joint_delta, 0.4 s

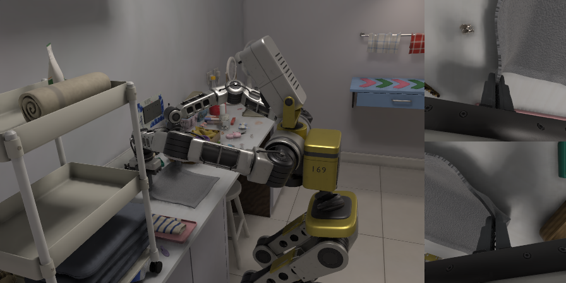R joints 113 8 -118 67 122 -78 10, 521 -36 838, 0 0 -100, 65 -76 0, 4. L joints 110 22 -120 68 116 -77 -54, 553 159 813, 0 0 -100, -100 3 0, 3. Torso joints 234. Base. Camera -159 1219 1492, 35 -86 -37, -93 -36 -6

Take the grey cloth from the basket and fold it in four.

R498516516507486488377502 L513505507511501489499497 B500500500
